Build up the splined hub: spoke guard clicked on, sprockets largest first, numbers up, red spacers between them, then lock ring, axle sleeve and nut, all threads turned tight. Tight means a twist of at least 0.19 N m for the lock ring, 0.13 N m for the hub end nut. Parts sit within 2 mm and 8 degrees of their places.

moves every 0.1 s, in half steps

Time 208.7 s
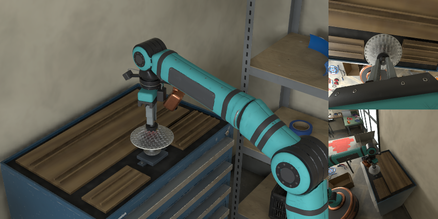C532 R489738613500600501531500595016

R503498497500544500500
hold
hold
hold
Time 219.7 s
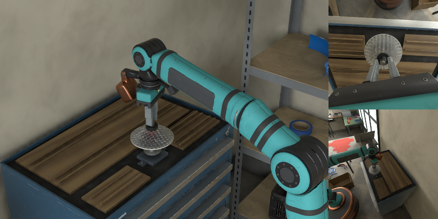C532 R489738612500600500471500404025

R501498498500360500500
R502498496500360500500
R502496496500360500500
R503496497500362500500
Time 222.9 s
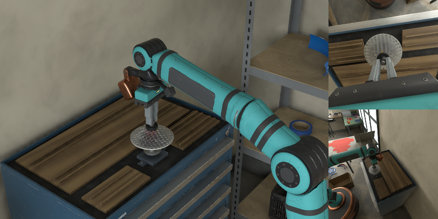C532 R489738613499600500437500422016

R502498496500640500500
R503498497500640500500
R502498497500640500500
R503498497500638500500
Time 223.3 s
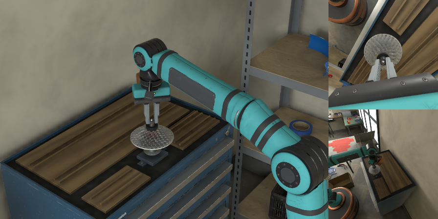C532 R489738613499600500402499481016

R503498496500638500500
R502498498500638500500
R502498498500640498500
R503498497499640498500
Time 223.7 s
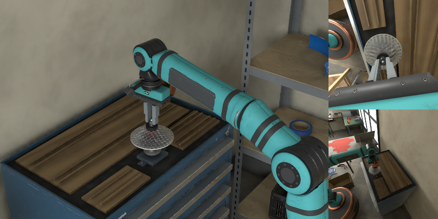C532 R489738613500600501424499565016

R502498496499640498500
R503498497500638500500
R502498497499638502500
R501498496499638502500
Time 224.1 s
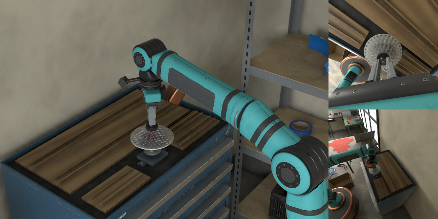C532 R489738612500600501484499599016

R502498498500624500500
R502498498498602500500
R502498498498568500500
hold
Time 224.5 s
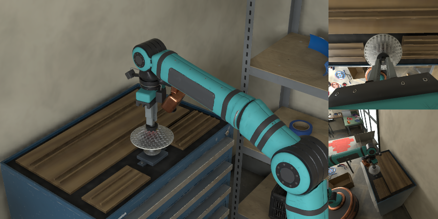C532 R489738612500600500547500588016

hold
hold
hold
R501496497500500500510
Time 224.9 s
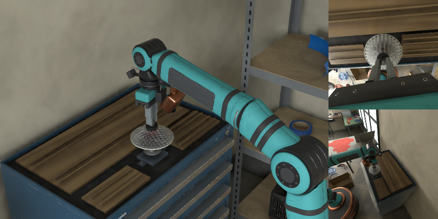C532 R489738612500600500549500587018

R502496496500500500509
R502496496500498500500
R502498496500480500500
R501498497500456500500
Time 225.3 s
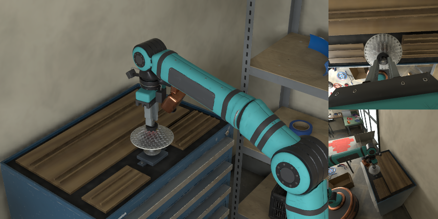C532 R489738612500600500547500588025

R501498497500422500500
R501496497500392500500
R501496497500372500500
R502496498500364500500
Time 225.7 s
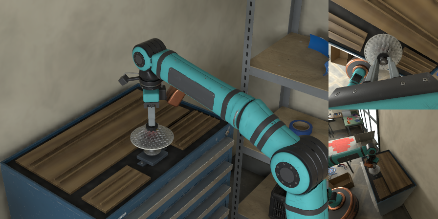C532 R489738612500600500495500600025

R502498498502362500500
R503498497502362500500
R502496496502362501500
R502496497500362500500
